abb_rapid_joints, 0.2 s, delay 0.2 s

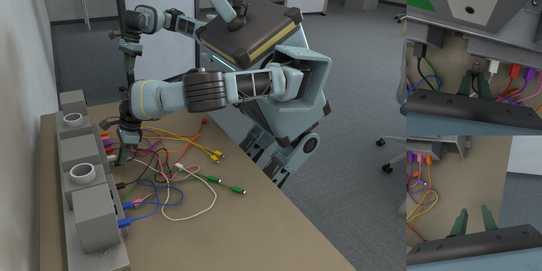R joints 130 80 -85 124 92 -85 25, 448 -363 192, 28 10 -96, 33 -94 -1, 32. L joints 132 18 -117 93 81 -61 79, 582 71 48, 32 -1 -95, -1 -100 0, 16. Torso joints 361. Base. Camera 677 968 680, -34 -78 -53, -91 40 0
T_ROB_R: MoveAbsJ [130.0,80.4,-85.4,124.1,92.4,-85.0,25.1], vmax, fine, tool0;
T_ROB_R: g_MoveTo 31.7;
T_ROB_L: MoveAbsJ [132.0,18.0,-117.3,93.3,80.9,-60.9,78.7], vmax, fine, tool0;
T_ROB_L: g_MoveTo 15.8;
Set_torso [361.4];
Set_base [0.0,0.0,0.0];

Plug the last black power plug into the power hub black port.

T_ROB_L: MoveAbsJ [131.4,17.5,-116.8,91.0,82.1,-61.2,77.1], vmax, fine, tool0;
T_ROB_L: g_MoveTo 7.7;
Set_base [-0.2,0.0,0.0];
